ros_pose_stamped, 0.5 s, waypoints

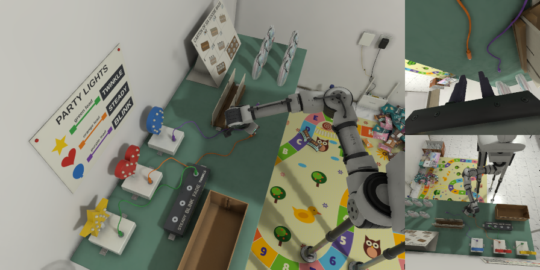R 631 -380 88, -34 -53 -77, 84 -54 1, 28. Base. Camera 630 452 1105, 16 -57 -80, -96 -28 0
pose: {position: {x: 0.6311, y: -0.3803, z: 0.0876}, orientation: {x: 0.827, y: 0.452, z: -0.293, w: 0.163}}
gripper: {position: 0.0282}
base: {forward: 0.0000, left: 0.0000, turn_left: 0.000}

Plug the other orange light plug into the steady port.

pose: {position: {x: 0.6269, y: -0.3891, z: 0.0117}, orientation: {x: 0.837, y: 0.430, z: -0.299, w: 0.157}}
base: {forward: 0.0000, left: -0.0001, turn_left: 0.000}
